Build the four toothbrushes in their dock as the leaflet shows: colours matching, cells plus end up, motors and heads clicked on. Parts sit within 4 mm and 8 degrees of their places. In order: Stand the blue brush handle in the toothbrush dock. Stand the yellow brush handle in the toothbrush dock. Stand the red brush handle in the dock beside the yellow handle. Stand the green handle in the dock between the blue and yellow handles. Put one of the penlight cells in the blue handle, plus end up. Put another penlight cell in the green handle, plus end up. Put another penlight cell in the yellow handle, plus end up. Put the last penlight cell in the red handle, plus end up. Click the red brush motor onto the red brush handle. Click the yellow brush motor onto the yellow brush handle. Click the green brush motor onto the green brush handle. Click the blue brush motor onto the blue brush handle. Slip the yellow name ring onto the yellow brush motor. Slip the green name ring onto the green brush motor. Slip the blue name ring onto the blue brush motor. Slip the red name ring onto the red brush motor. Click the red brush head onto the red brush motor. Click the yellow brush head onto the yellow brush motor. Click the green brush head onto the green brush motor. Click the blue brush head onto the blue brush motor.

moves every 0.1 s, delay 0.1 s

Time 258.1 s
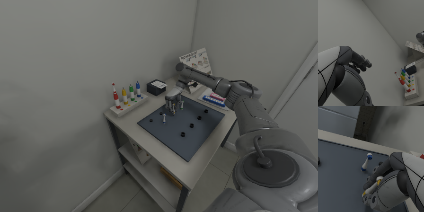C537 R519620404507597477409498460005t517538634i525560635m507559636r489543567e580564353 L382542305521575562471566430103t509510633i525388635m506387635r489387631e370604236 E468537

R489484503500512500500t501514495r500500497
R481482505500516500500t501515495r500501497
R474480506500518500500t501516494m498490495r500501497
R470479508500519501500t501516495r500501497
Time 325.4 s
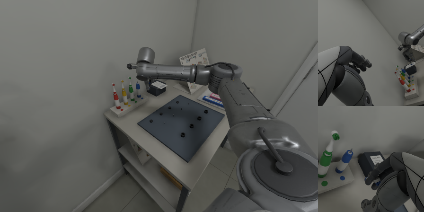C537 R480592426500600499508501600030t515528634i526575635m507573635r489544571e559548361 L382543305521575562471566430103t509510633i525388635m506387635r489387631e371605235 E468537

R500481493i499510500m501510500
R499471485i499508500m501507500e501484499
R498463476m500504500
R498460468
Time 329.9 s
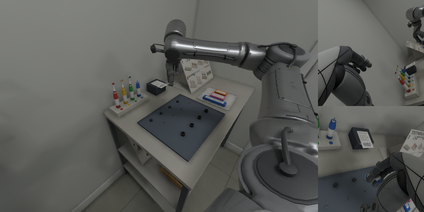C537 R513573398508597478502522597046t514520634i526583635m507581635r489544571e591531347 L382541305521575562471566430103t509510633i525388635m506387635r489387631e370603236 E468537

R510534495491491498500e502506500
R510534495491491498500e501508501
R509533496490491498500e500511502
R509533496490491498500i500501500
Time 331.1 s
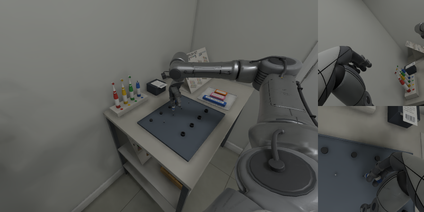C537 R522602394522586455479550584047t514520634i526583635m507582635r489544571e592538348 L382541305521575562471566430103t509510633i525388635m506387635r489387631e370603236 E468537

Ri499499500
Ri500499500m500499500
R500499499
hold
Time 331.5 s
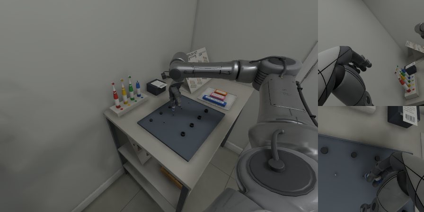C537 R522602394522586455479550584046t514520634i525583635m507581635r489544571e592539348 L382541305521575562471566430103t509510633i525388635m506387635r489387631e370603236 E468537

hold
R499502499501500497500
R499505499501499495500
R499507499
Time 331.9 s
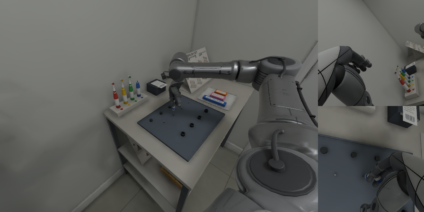C537 R522603395524586455480550585045t514520634i526582635m507581635r489544571e591539349 L382541305521575562471566430103t509510633i525388635m506387635r489387631e370603236 E468537

R499507499
R500507499i500501500
R501507499
R501506499
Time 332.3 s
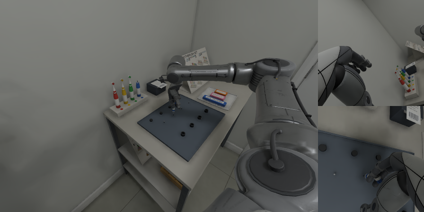C537 R522606395526586455480550584046t514520634i526583635m507581635r489544571e590541349 L382541305521575562471566430103t509510633i525388635m506387635r489387631e370603236 E468537

R500505499
R499504499
R500503499
R500503498
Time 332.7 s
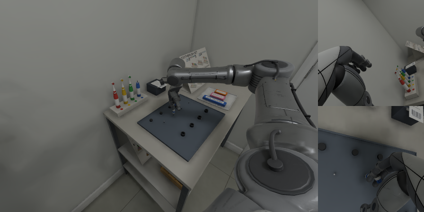C537 R522609395526586455480550584046t514520634i526583635m507581635r489544571e590542349 L382541305521575562471566430103t509510633i525388635m506387635r489387631e370603236 E468537

R500502498i499500500m500500499
R500502499
R500502499
R500502499m501501500
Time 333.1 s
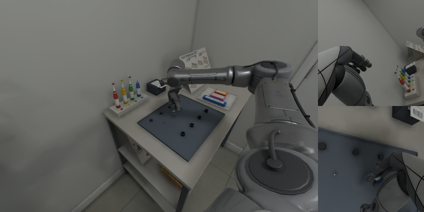C537 R522611395526586455480550584046t514520634i525583635m506581635r489544571e590543349 L382541305521575562471566430103t509510633i525388635m506387635r489387631e370603236 E468537

R500502499
R500502498m501500501
R500502498
R500501499
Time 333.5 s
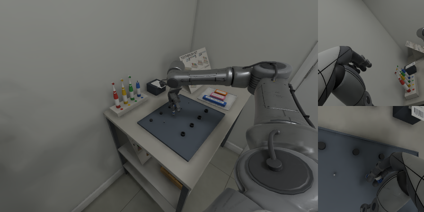C537 R522612395526586456480550584046t514520634i525583635m507582635r489544571e590543349 L382541305521575562471566430103t509510633i525388635m506387635r489387631e370603236 E468537

hold
hold
Ri500499500
hold
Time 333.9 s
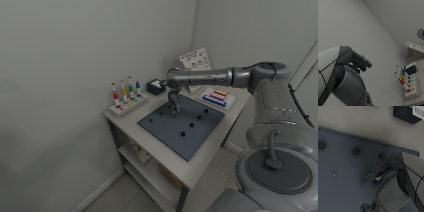C537 R522612395526586455480550584046t514520634i525583635m507581636r489544571e590543349 L382541305521575562471566430103t509510633i525388635m506387635r489387631e370603236 E468537

R500500499
R500502499
R500503498
R500502498i500501500
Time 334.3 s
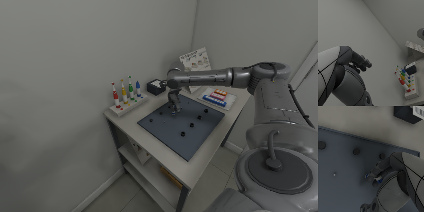C537 R522613395526586455480550584046t514520634i526582635m507581636r489544571e590544349 L382541305521575562471566430103t509510633i525388635m506387635r489387631e370603236 E468537

R500502498
R500502499
hold
hold
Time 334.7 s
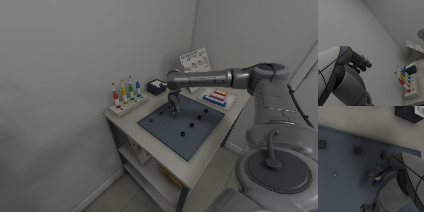C537 R522615395526586455480550584046t514520634i526583635m507581636r489544571e590544349 L382541305521575562471566430103t509510633i525388635m506387635r489387631e370603236 E468537

hold
hold
Rm500510501
Rm500512502
Rm499512502
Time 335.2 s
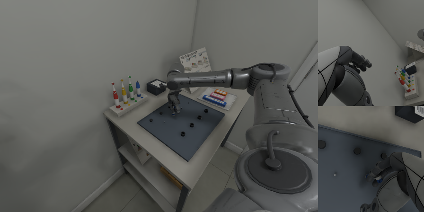C537 R522615395526586455480550584048t514520634i526583635m507586636r489544571e590544349 L382541305521575562471566430103t509510633i525388635m506387635r489387631e370603236 E468537

Rm499512501
Rm499512500
Rm500513500
Rm501513499
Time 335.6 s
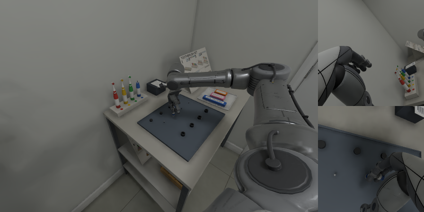C537 R522615395526586455480550584055t514520634i526583635m506600638r489544571e590544349 L382541305521575562471566430103t509510633i525388635m506387635r489387631e370603236 E468537

Rm501513498
Rm500513498
Rm500512497
Rm500508498
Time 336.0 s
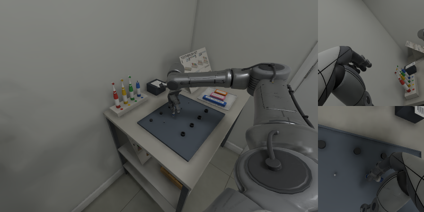C537 R522615395526586455480550584065t514520634i526583635m507618636r489544571e590544349 L382541305521575562471566430103t509510633i525388635m506387635r489387631e370603236 E468537

hold
hold
R498498498
R495497497
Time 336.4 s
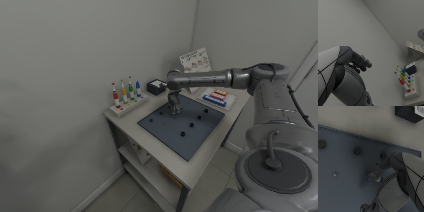C537 R522615395526586455480550584067t514520634i526583635m507624634r489544571e590544349 L382541305521575562471566430103t509510633i525388635m506387635r489387631e370603236 E468537

R493495496
R493492497
R495488498
R497483498
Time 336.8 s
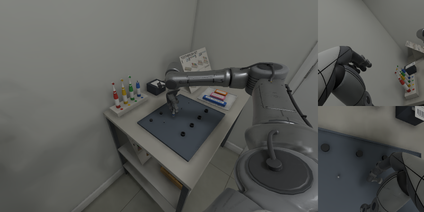C537 R519612394526586456480550585067t514520634i526583635m507624634r489544571e588544350 L382541305521575562471566430103t509510633i525388635m506387635r489387631e370603236 E468537

R499478498
R500475498
R500475499
R500479499e495490502
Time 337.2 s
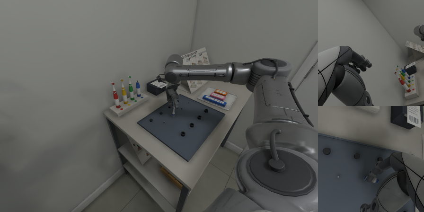C537 R518602394526586456480550585067t514520634i526583635m507624634r489544571e589540350 L382541305521575562471566430103t509510633i525388635m506387635r489387631e370603236 E468537

R500486499
hold
hold
hold
R501499501501496503500i500496500m500485501
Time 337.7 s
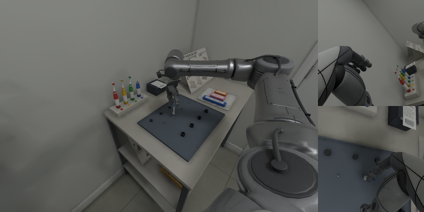C537 R518599394526586456480550584067t514520634i526583635m507624634r489544571e589538350 L382542305521575562471566430103t509510633i525388635m506387635r489387631e370604236 E468537

R501499502502492506500t500503500i500495500m500482501
R502499503503490509500t501506501i500495500m500481501
R502500504503488511500t501507500i500495500m500488500
R502501505504487512500t500501500i500495500m500490500
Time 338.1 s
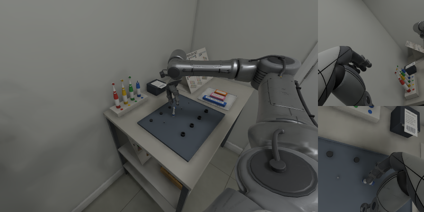C537 R519600395524589460469546583054t514523634i526579635m507606635r489544571e592538348 L382542305521575562471566430103t509510633i525388635m506387635r489387631e370604236 E468537

R503502505504487512500t500501500m500490500
R503502506504486513500t500501500m500489500
R502503506503486513500m500489500
R503504506503486513500m500489500
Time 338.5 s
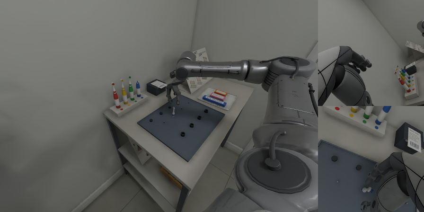C537 R519601399514594470442532575041t515526634i526574635m507591635r489544571e600538342 L382542305521575562471566430103t509510633i525388635m506387635r489387631e370604236 E468537

R503506505504486513500t500501500m500489500
R503506506504487513500m500489500
R503507506503487512500t500501500i500498500m500500499
R503508504503487512500t501511498i499494499m500498499r500500498
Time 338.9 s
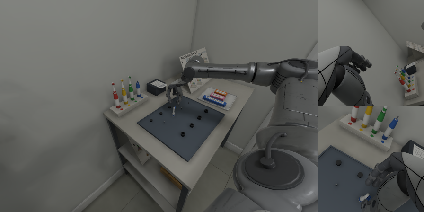C537 R519604401503597475425519564033t515527634i526574635m507579635r489544571e603538340 L382542305521575562471566430103t509510633i525388635m506387635r489387631e370604236 E468537

R502508503503487512500t500501500i500501500m500498500r500499500
R502507501503489510500t500498500i500502500
R501506500503491508500m500496501r500500501
R500503499502495505500
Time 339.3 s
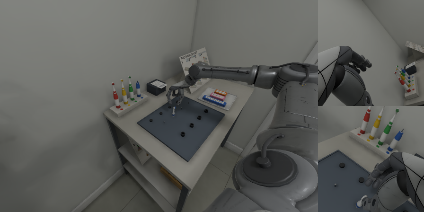C537 R520608403490597480412501548030t515529634i525573635m507576635r489543571e605542338 L382542305521575562471566430103t509510633i525388635m506387635r489387631e370604236 E468537

Rm500498500
hold
hold
R500505498
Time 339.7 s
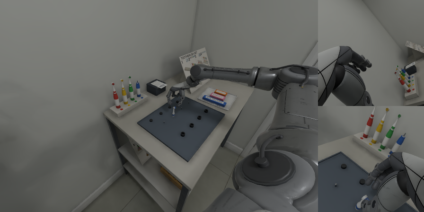C537 R520608404488597480411498545030t515528634i525574635m507574635r489544571e605543338 L382542305521575562471566430103t509510633i525388635m506387635r489387631e370604236 E468537

R500512498
R500522498
R500529499e494512506
R500530499
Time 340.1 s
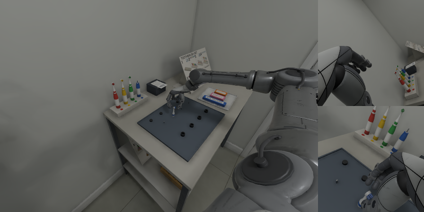C537 R520616403488597480411498545030t515528634i525574635m507574635r489544571e605545339 L382542305521575562471566430103t509510633i525388635m506387635r489387631e370604236 E468537

R500525499
R500517498
R500509498
R500504498
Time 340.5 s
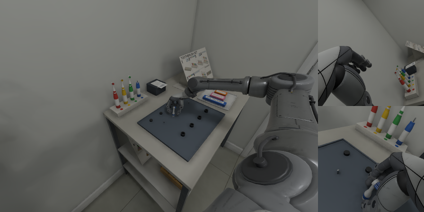C537 R520625403488597480411498545030t515528634i525574635m507574635r489544571e603549340 L382541305521575562471566430103t509510633i525388635m506387635r489387631e370604236 E468537

hold
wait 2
R500499499t500502500i500497500m500497500
Rt501504500i500496500m500495500
Ri500496500
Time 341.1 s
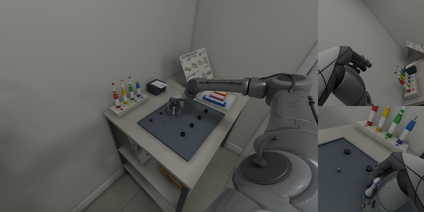C537 R520626403488597480411498545028t515528634i525572635m507572635r489544571e603550340 L382541305521575562471566430103t509510633i525388635m506387635r489387631e370604236 E468537

Rt500503500i500495500m500495500
Rt500503500i500495500m500495500
Ri500495500m500495500
R500499499t500503500i500495500m500495500
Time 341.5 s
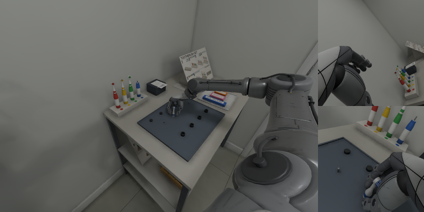C537 R520626403488597480411498545019t516532634i525567635m506567635r489544571e603550340 L382541305521575562471566430103t509510633i525388635m506387635r489387631e370604236 E468537

Rt500503500i500495500m500495500
Rt500503500i500495500m500495500
Rt500503501i500495500m500495500
Rt501504501m500497500
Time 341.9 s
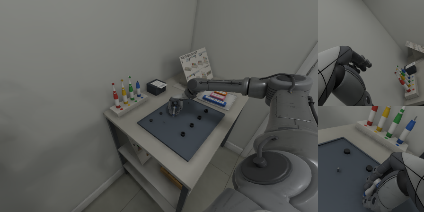C537 R520626404488597480411498545010t516535634i526561636m506561636r489544571e603550340 L382541305521575562471566430103t509510633i525388635m506387635r489387631e370604236 E468537

R500498498t500504499i499497499m500498499
R500495498t501512495i498494497m500495496r500500498
R500491498t502519492i498491495m499491494r500500497
R500485498t502520493i498490496m499490495r500500497
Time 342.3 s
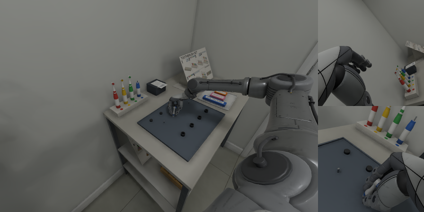C537 R520626403488597480411498545007t516537634i525560636m507560636r489544571e603550340 L382542305521575562471566430103t509510633i525388635m506387635r489387631e370604236 E468537

R499482499t501512497i499493498m500492497r500500497
R497481501500504500500t500510497r500500497
R494482504500508500500t500510496i498492497m500494497r500500497
R487480509500512500500t500511496i498493497r500500497
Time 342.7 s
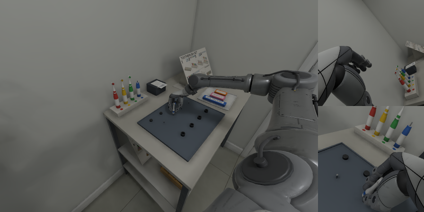C537 R519618404487597481413498549005t517538634i526559635m507559635r489544566e604546339 L382541305521575562471566430103t509510633i525388635m506387635r489387631e370604236 E468537

R480478514500515500500t500512496r500501497
R473476519500517500500t501513495r500501497
R468474523501518500500t501515495i498492497m500494497
R465473525501519500500t501517494i498491496m500493496r500501498
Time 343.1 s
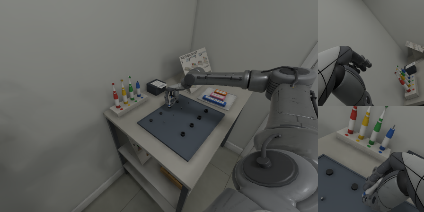C537 R510609412483597483426499567005t517538633i526559635m506558635r489545562e599545344 L382541305521575562471566430103t509510633i525388635m506387635r489387631e370604236 E468537

R464473526501519500500t501518494i498490496m500492496
R463474527501518500500t501518494r500501499e466505521
R462475528501518500500t501518494r500501499e460502522
R461475528501519500500t501517494
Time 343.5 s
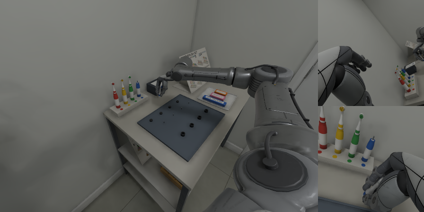C537 R495599424479597488446499584004t517539633i526559635m507559635r489546561e585546352 L382542305521575562471566430103t509510633i525388635m506387635r489387631e370604236 E468537

R461476528501519500500t501517493
R462477528502518499500t501517493
R462479528502518499500t501517493
R463481527501519500500t501517494
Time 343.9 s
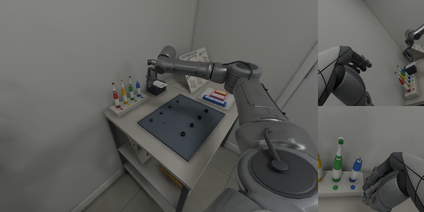C537 R480590435477597493468499595004t517539633i526559635m507559635r489546560e571546358 L382541305521575562471566430103t509510633i525388635m506387635r489387631e370603236 E468537

R465483524501519500500t501517494
R470488521501519499500t501517494
R474493518502518499500t501517494
R481499513502515499500t501517494
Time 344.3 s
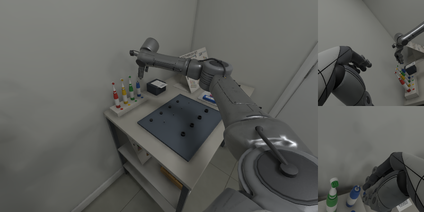C537 R465583447477597500498500600004t517539633i526559635m507559635r489546560e542546362 L382541305521575562471566430103t509510633i525388635m506387635r489387631e370603236 E468537

R489505507501512500500t501517494
R496509503501507500500t501517494e483503500
R500510500501503500500t500514495i497492497m499493496
R501506499t500511497i498494498m499494497
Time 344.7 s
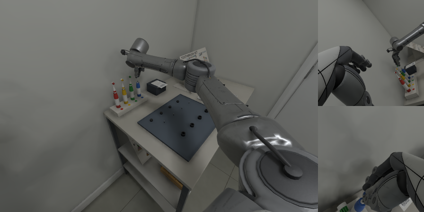C537 R460585451477597504512499599004t517539633i526559635m507559635r489546560e536547362 L382542305521575562471566430103t509510633i525388635m506387635r489387631e370603236 E468537

Rt500511497
Rt500511496
Rt500511496m500495497
R501499498500500499500t500511496i498493497
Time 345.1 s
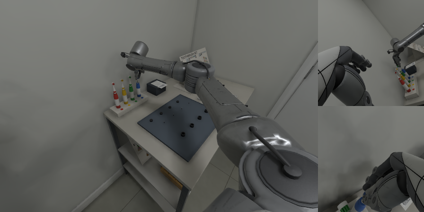C537 R460587451477597505513498599005t517538633i526560635m506558635r489546560e536548362 L382542305521575562471566430103t509510633i525388635m506387635r489387631e370604235 E468537

R500499498501502498500t500511496
R499499498502504496500t500511497
R499500498502507494500t500511497m500495498
R499501498503508492500t500511497
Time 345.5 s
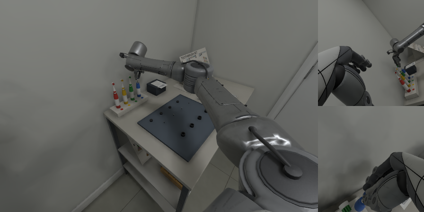C537 R460587451480598507515496599005t517538633i526559635m506559634r489546560e534547362 L382542305521575562471566430103t509510633i525388635m506387635r489387631e370604235 E468537

R499501498503507492500t500513496
R500500498502505495500t500515495i498492497m500493497
R501501498t499512496i498494498m500495497
R502504498500501499500t499511496
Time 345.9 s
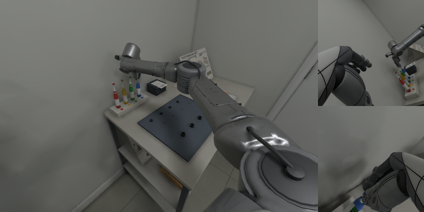C537 R460588451491599511524491597005t517538633i526559635m507559635r489546560e528547361 L382542305521575562471566430103t509510633i525388635m506387635r489387631e371604235 E468537

R502505499t499511496
R501505499t499511496i499493497
R501505499t499512496i499492497
R501505499t499514495i498491497m499493497
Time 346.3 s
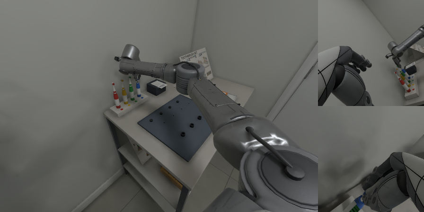C537 R460589451492599512525491596005t517538633i526559635m507559634r489546560e527548362 L382542305521575563471566430103t509510633i525388635m506387635r489387631e370604236 E468537

Rt500516495m499492497
Rt500517494i497490496
Rt500517494
R501499499t500517494m500492496
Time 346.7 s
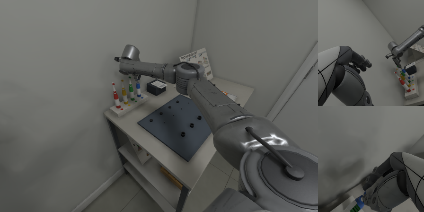C537 R460589451492599512525491596004t517539633i525559635m506559635r489546560e527548362 L382542305521575563471566430103t509510633i525388635m506387635r489387631e370604236 E468537

R500491499t500517494
R500488499t499517494
Rt499511497i499493498m500495498
Rt498511497
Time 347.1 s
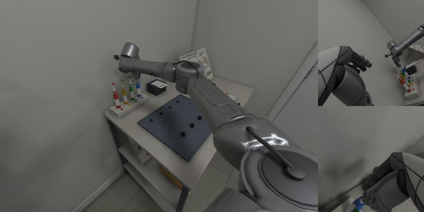C537 R460586451492599511525491596004t517538633i525559635m506558635r489546560e526547361 L382542305521575562471566430103t509510633i525388635m506387635r489387631e370604235 E468537

R501498498t498511497
Rt498511496i498493497
R501500499t499512496
R502503499499500499500t498512496
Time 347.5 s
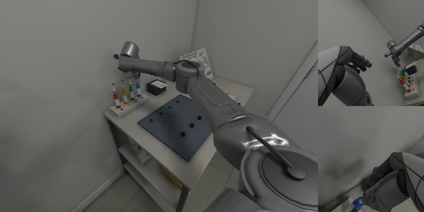C537 R459586450492599511525491596005t517538634i526559635m507559635r489546560e526547361 L382542305521575562471566430103t509510633i525388635m506387635r489387631e370604235 E468537

R502504499t498512496
R501505499t498512496
R501505499t498512496
R501505499500501500500t498512496
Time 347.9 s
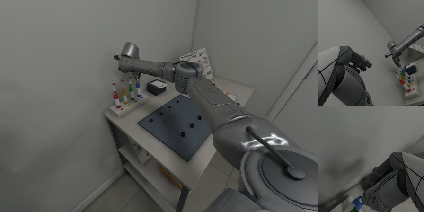C537 R460588451493599510525492596005t517538634i526559635m507559635r489546560e526548361 L382542305521575562471566430103t509510633i525388635m506387635r489387631e370604235 E468537

R501505498t498512496
R501505498t498513495
Rt499515495i498492497m500494497
Rt499516494i498491496m500493496
